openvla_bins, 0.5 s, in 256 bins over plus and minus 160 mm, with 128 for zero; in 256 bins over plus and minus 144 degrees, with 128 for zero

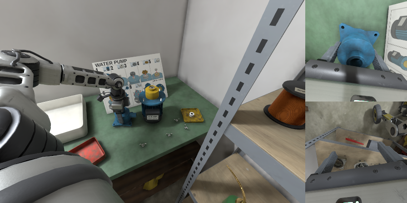R 338 615 -10, 0 78 63, -78 -40 49, 110. L -165 75 663, 0 78 63, -2 -63 78, 80. Base. Head 39 39. Camera 518, 0 -78 -63

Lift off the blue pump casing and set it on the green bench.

128 128 128 128 128 128 255 128 135 133 128 128 128 231 128 128 128 128 128
